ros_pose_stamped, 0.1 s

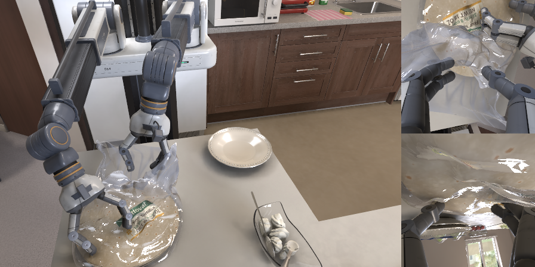R 846 -149 936, 51 38 -77, -52 85 8, 70, tips 0 -44 145, 12 43 147, -12 43 147. L 725 -56 1019, 20 -27 -94, 5 -96 29, 39, tips 0 29 145, 12 -28 147, -12 -27 146. Camera 1248 -25 1496, -78 17 -60, 21 98 0
right_pose: {position: {x: 0.8458, y: -0.1492, z: 0.9363}, orientation: {x: -0.242, y: 0.910, z: 0.129, w: 0.312}}
right_gripper: {position: 0.0699}
right_thumb: {thumb_x: 0.0000, thumb_y: -0.0441, thumb_z: 0.1453}
right_index: {index_x: 0.0115, index_y: 0.0429, index_z: 0.1467}
right_middle: {middle_x: -0.0115, middle_y: 0.0430, middle_z: 0.1467}
left_pose: {position: {x: 0.7251, y: -0.0563, z: 1.0185}, orientation: {x: 0.984, y: 0.039, z: 0.098, w: 0.142}}
left_gripper: {position: 0.0394}
left_thumb: {thumb_x: 0.0000, thumb_y: 0.0290, thumb_z: 0.1455}
left_index: {index_x: 0.0115, index_y: -0.0279, index_z: 0.1467}
left_middle: {middle_x: -0.0115, middle_y: -0.0272, middle_z: 0.1464}

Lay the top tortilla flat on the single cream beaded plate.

right_pose: {position: {x: 0.8454, y: -0.1490, z: 0.9278}, orientation: {x: -0.243, y: 0.911, z: 0.127, w: 0.308}}
right_gripper: {position: 0.0718}
right_thumb: {thumb_x: 0.0000, thumb_y: -0.0458, thumb_z: 0.1456}
right_index: {index_x: 0.0115, index_y: 0.0434, index_z: 0.1469}
right_middle: {middle_x: -0.0115, middle_y: 0.0426, middle_z: 0.1471}
left_pose: {position: {x: 0.7184, y: -0.0591, z: 1.0183}, orientation: {x: 0.988, y: -0.042, z: 0.091, w: 0.115}}
left_gripper: {position: 0.0575}
left_thumb: {thumb_x: 0.0000, thumb_y: 0.0382, thumb_z: 0.1450}
left_index: {index_x: 0.0115, index_y: -0.0370, index_z: 0.1465}
left_middle: {middle_x: -0.0115, middle_y: -0.0369, middle_z: 0.1462}
